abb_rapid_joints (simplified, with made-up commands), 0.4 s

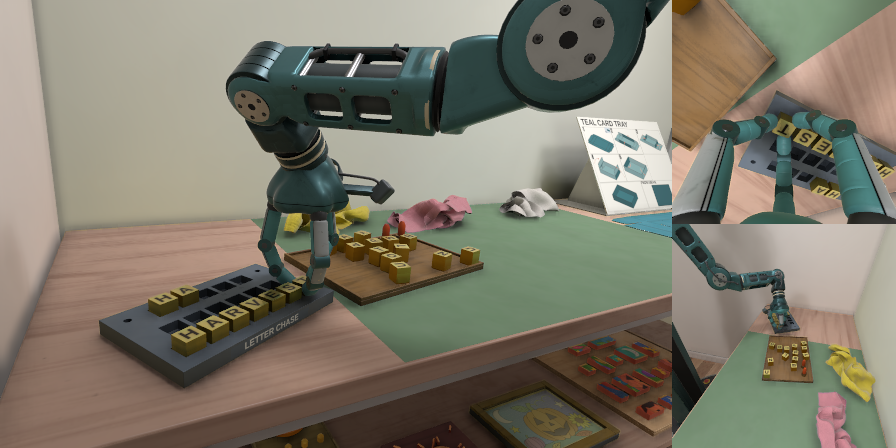R joints -20 20 71 -39 -99 -80, 474 67 36, 0 0 -100, -11 99 0, 21, tips 0 -17 152, 18 10 152, -16 9 153. Torso joints 777. Camera 109 419 248, 64 -72 -26, -73 -68 6
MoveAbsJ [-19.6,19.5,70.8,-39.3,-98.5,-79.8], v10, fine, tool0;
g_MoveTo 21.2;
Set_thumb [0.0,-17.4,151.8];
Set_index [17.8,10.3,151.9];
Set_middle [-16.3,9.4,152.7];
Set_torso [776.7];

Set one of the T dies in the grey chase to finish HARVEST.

MoveAbsJ [-19.6,19.5,70.8,-39.3,-98.6,-79.8], v10, fine, tool0;
g_MoveTo 21.5;
Set_thumb [0.0,-18.6,152.0];
Set_index [18.9,10.4,151.9];
Set_middle [-17.4,9.5,152.8];
